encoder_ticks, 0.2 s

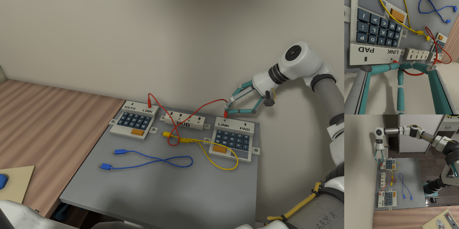R joints 85 48 -72 63 -67 84 120, 681 -192 97, 6 60 -80, 26 76 59, 5, tips 0 -13 199, 5 -2 195, -8 1 197. Torso joints 291. Base. Camera -21 -202 673, 71 22 -67, 28 -96 -2
3018,2590,1233,2765,1291,3003,3412,5,0,-13,199,5,-2,195,-8,1,197,291,0,0,2048

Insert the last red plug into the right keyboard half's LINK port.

3012,2590,1232,2764,1290,2999,3408,8,0,-12,199,-11,-4,189,7,-3,191,291,0,0,2048
